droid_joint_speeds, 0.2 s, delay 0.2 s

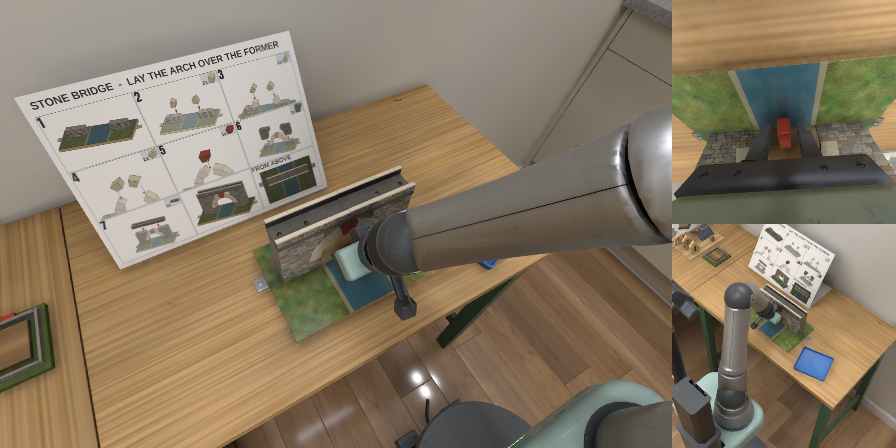R joints -36 23 -9 125 -51 12 76, 499 192 37, 46 0 -89, 0 100 0, 36. Torso joints 457. Camera 247 386 598, 48 -29 -82, -48 -88 3

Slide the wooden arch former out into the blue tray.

[-0.03, -0.01, -0.02, 0.02, -0.01, -0.01, 0.02, 1.00, 0.000]
